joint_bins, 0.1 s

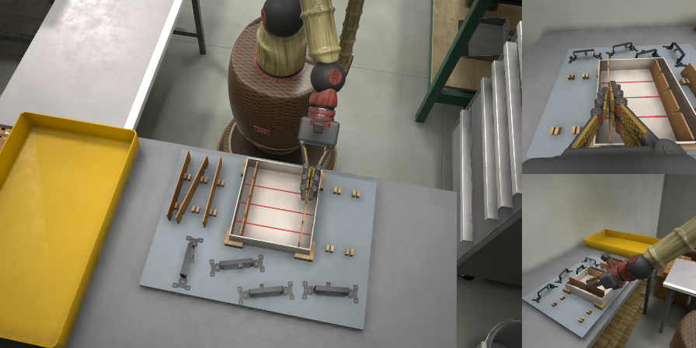R joints -36 -36 62 104 -95 21 -69, 532 245 914, 80 14 -59, 18 -98 0, 2. Torso joints 21. Base. Camera 1030 310 1935, -44 -16 -88, -36 93 0

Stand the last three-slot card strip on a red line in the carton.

128 126 133 126 125 129 132 0 128 128 128 128
